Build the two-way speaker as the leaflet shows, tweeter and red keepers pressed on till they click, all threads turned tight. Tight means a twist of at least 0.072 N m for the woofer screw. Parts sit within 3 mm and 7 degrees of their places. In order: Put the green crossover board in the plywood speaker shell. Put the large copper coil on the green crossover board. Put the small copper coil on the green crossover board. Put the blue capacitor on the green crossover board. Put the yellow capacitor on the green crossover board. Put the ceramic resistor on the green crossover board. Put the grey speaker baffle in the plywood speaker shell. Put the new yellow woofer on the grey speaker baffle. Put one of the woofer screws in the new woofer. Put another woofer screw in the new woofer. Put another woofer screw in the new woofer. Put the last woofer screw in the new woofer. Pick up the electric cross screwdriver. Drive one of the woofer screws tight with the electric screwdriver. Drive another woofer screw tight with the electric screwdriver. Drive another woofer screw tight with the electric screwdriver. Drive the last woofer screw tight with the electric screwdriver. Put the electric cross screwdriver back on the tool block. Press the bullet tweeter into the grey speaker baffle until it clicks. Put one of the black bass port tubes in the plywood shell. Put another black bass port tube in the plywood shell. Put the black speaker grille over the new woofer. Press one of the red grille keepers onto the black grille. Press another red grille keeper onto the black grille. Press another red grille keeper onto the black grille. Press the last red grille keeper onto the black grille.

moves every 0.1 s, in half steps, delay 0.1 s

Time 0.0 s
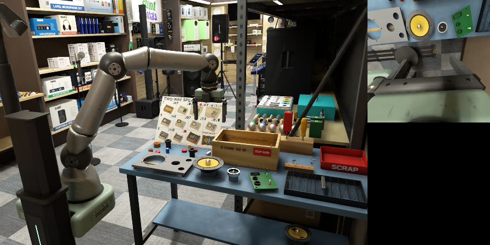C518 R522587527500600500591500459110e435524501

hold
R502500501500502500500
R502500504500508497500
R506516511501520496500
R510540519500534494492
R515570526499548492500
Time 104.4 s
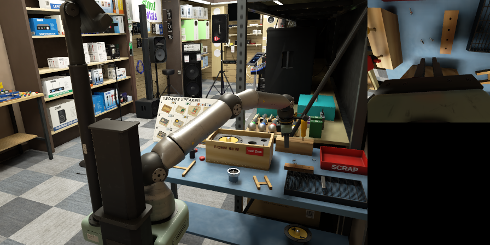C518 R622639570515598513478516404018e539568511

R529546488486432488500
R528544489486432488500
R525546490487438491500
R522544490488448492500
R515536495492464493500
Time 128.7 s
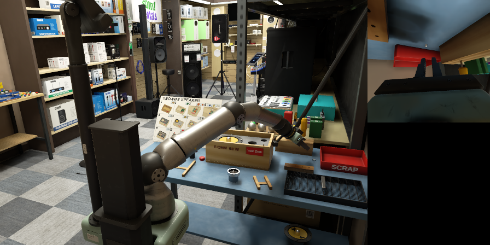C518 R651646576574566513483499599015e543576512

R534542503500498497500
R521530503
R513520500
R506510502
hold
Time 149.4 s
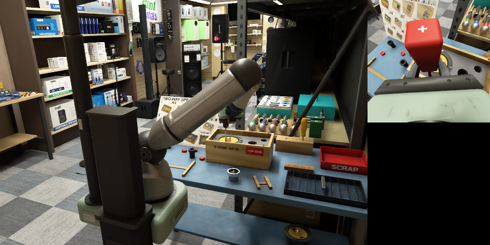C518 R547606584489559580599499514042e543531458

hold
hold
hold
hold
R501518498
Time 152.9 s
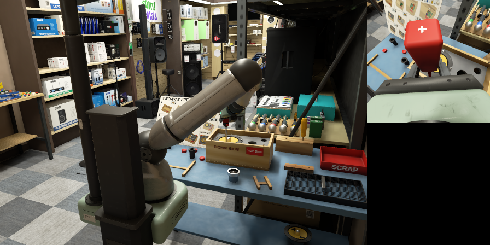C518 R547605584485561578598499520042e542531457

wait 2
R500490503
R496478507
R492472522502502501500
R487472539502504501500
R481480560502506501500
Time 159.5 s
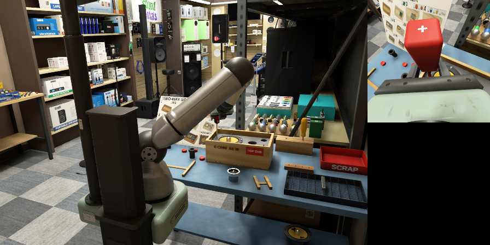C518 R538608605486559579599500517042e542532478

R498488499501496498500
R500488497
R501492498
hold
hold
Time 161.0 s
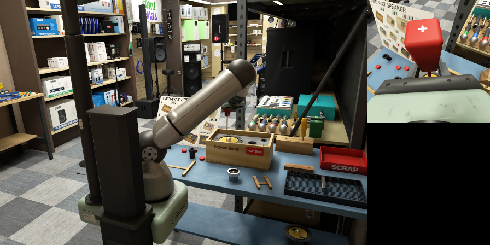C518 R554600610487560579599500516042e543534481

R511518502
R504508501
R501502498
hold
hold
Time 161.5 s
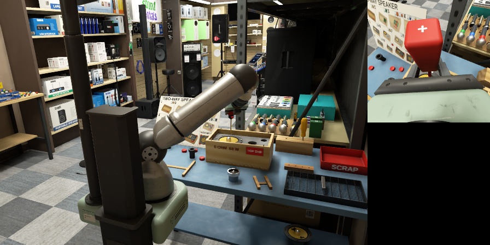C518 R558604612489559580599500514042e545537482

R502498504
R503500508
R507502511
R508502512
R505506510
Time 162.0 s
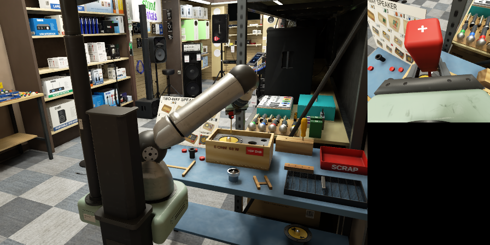C518 R559605613489559580599500514042e546538484

R502512504
R501514498
R501514496
R500516497
R501518498
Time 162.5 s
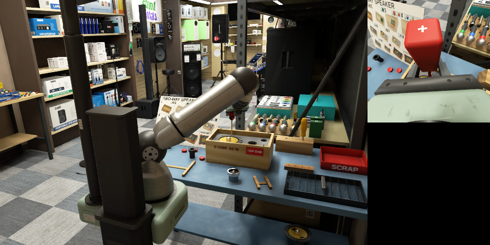C518 R559606614489559580599499514042e547540485

hold
R500520500
hold
R500522500
hold
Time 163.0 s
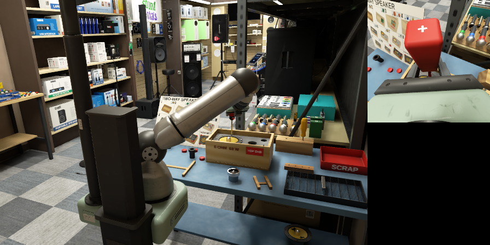C518 R559606614489558581599499514042e547541484

hold
hold
hold
hold
hold
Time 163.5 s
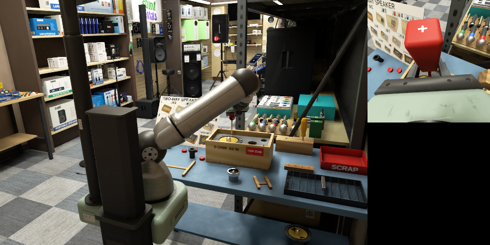C518 R559607614489558581599500514042e547541484

hold
hold
hold
hold
hold
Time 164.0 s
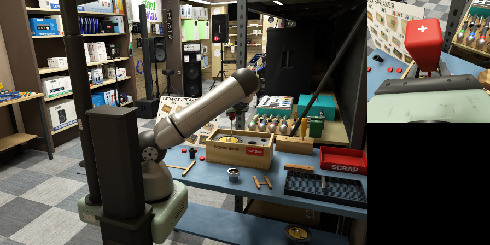C518 R559607614489558581599500514042e547541484

hold
hold
hold
hold
hold
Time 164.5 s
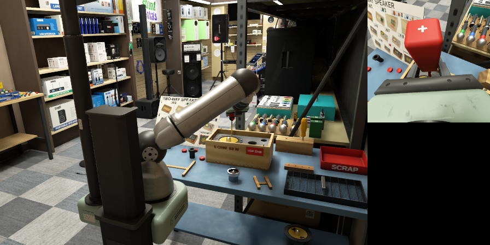C518 R559607614489558581599500514042e547541484

hold
hold
hold
hold
hold
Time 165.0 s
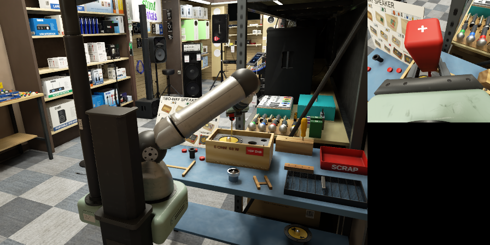C518 R559607614489558581599500514042e547542484

hold
hold
hold
hold
hold
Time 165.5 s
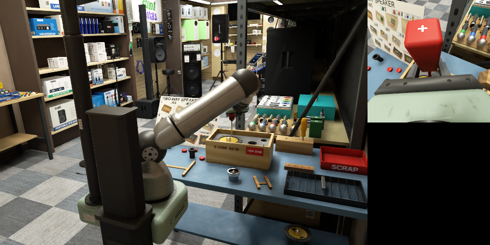C518 R559608614489558580599499515042e547542484

hold
hold
hold
hold
R503508500497504503500
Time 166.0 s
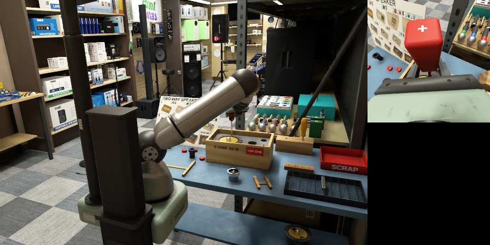C518 R559608614488559580599498516042e547542485

R503504500497502503500
R502500501497498503500
R500496500499496502500
R498492499498494499500
R498488499
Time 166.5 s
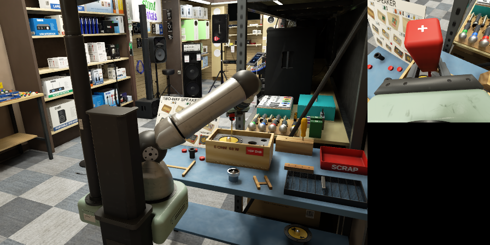C518 R559608614486559579598500518042e548543485

R500486500500498500500
R500492500
R501496498
hold
R500498500
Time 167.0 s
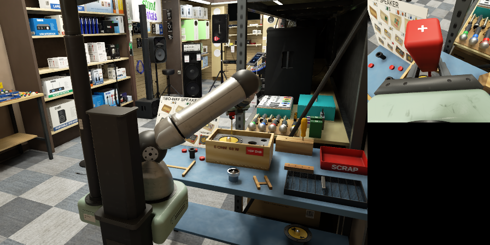C518 R559605614484560579598500520042e548542485

hold
R500496500
R501488496
R502478489
R508472470500502500500
R513470451500504500500
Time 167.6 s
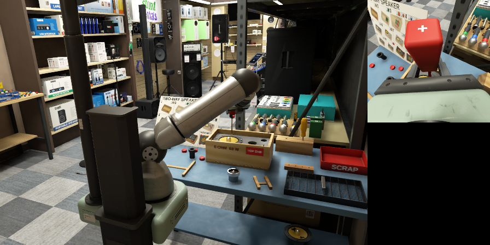C518 R560603613484560579598500520042e547541483

R521480429502504501500
R526494414502506501500
R524508420500506500500
R516518438500504500500
R510522467
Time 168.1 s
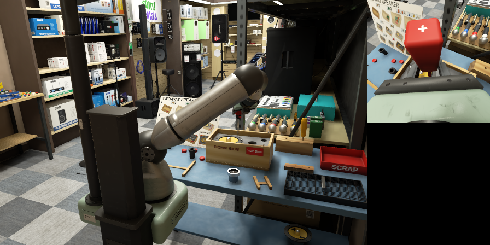C518 R565600595488559580599500515042e547536466

R505520485
R501512496
hold
hold
hold
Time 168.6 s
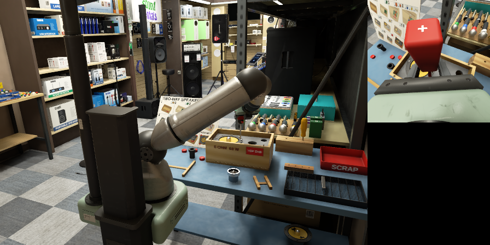C518 R567604590489559580599500514042e548538462

R502500504
R503500508
R505502512
R508504512
R508506509
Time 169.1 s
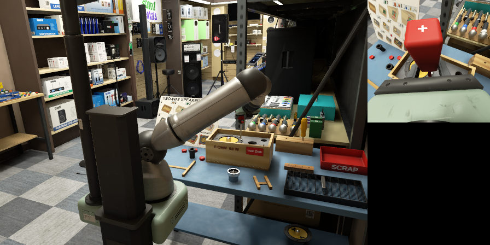C518 R568605592489559580599500514042e548539464

R502510504
R500512500
R501514498
R500516497
R501520498
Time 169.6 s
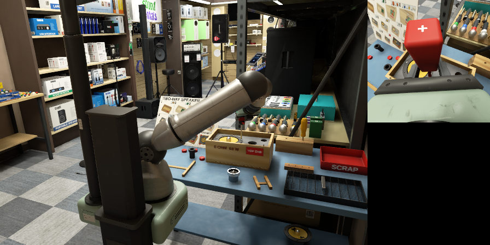C518 R568606593489559580599499514042e549541465

hold
R500522500
hold
hold
hold
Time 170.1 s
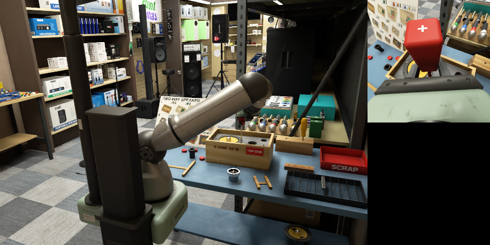C518 R568607592489558581599499514042e550542464

hold
R499522502
hold
hold
hold
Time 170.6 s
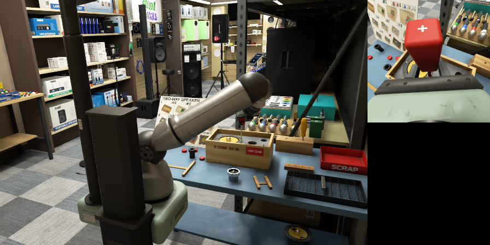C518 R568607592489558581599499514042e550542464

hold
hold
hold
R502520501
hold
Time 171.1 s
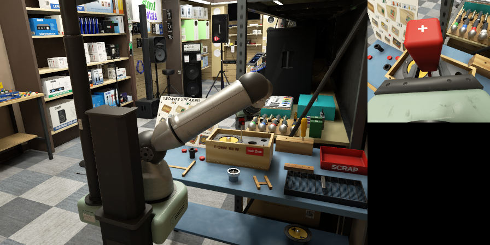C518 R568607592489558581599499514042e550542464

hold
hold
hold
R500518500
hold
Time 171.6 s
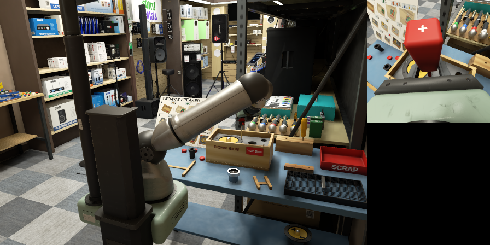C518 R568607592489558581599499514042e550542464

hold
hold
hold
hold
hold
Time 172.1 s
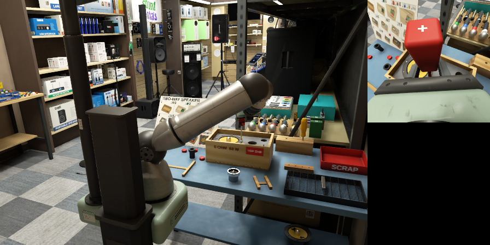C518 R568608592489558581599499515042e550542464

hold
hold
hold
hold
hold
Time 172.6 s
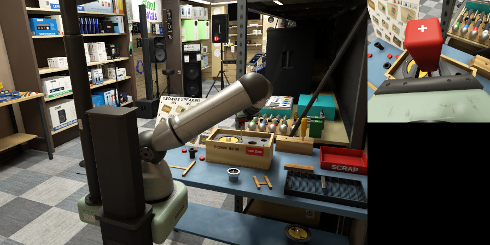C518 R568608593488559580599498516042e550542465

R503510500497504503500
R502506501497502503500
R502502501497498503500
R502496501499496502500
R499494502499496502500
R497490500500496500500
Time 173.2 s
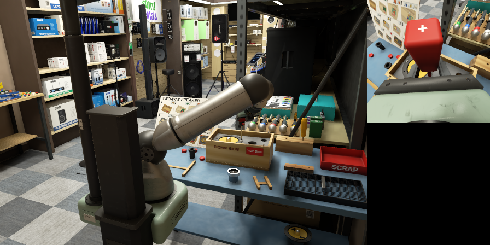C518 R568608593485559579598500518042e551543465

R498488499
R501490498
hold
hold
hold
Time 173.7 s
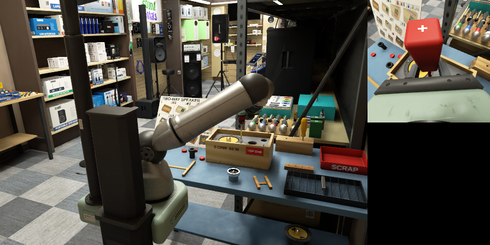C518 R568606593484559579598500520042e550543465

R503486500
R509474502500502500500
R528464508497510500500
R551464515494516500500
R576468523493524499500
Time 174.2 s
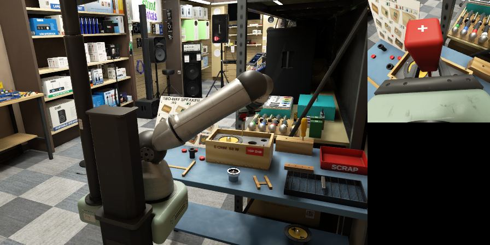C518 R571601594487560579599500517042e549540466

R593478527493530499500
R597482528496532499500
R600484528497534497500
R601486526498536499500
R600492528500534497500
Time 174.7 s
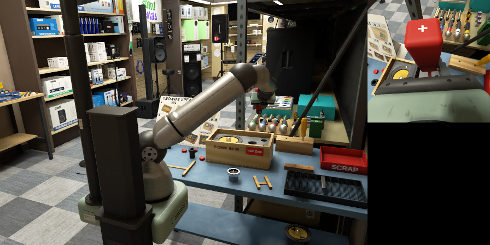C518 R595595601507565576599501490042e545536481

R599508526503532497500
R594524525505532497500
R588542523505530497500
R580554521505528497500
R568562519505524497500
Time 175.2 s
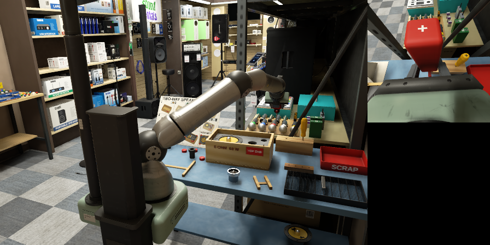C518 R621599608530563572592500461042e545546499

R554560514505518497500
R535546509503512497500
R517530502
R506516500501502498500
hold
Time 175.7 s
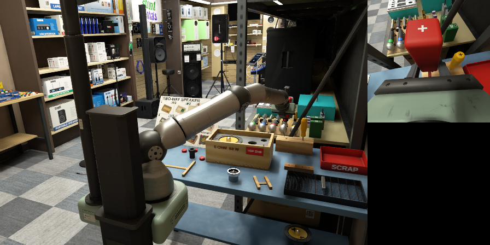C518 R633612612541560568586500448042e546561508

hold
hold
R504498501
R507500504
R512502508
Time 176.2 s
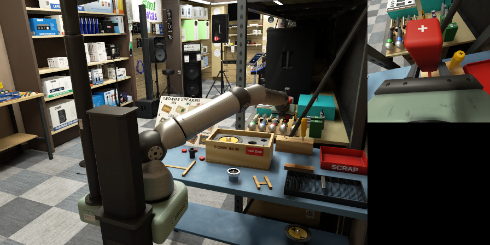C518 R634613612542560569585500448042e547562509

R515502510
R513504509
R509510505
R503516503
R502520501
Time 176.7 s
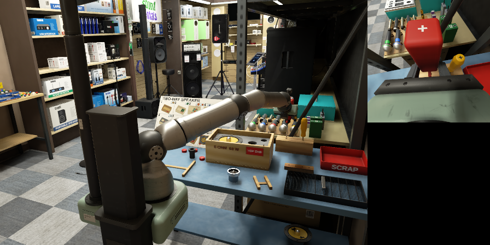C518 R637615614542560569586500448042e546570513

R501528498
R501534498
R500540500
R500544500
R500540500
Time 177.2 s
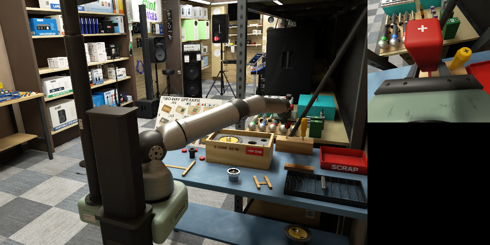C518 R637624614541560569586500448042e547575513

R498530499
R500520500
R500510500
hold
hold
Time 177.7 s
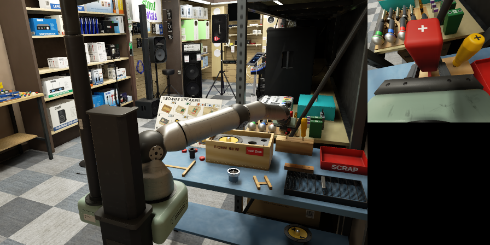C518 R637631614542560569585500448042e547579514

hold
R500500500500500500518
hold
hold
hold
